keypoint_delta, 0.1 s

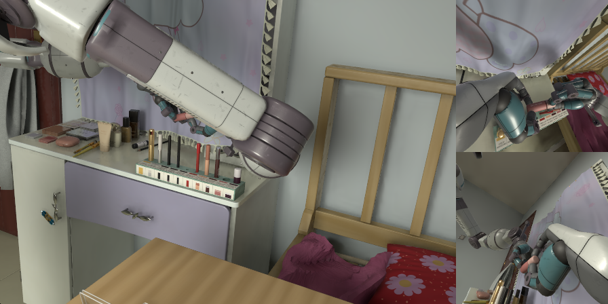R -90 356 1337, -82 29 50, -14 -94 31, 5, tips 24 39 132, 27 75 134, 9 54 83. L -124 382 1348, 38 62 -69, -56 -44 -70, 5, tips 25 -39 133, 27 -74 135, 9 -56 78. Base. Camera 551, 3 33 94, 100 -8 0

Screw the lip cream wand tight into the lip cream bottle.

R498502496500492502512508511t501507497i501492497m500500496 L500500500503502503497497496t502487495i502513494m500500500 B500500500
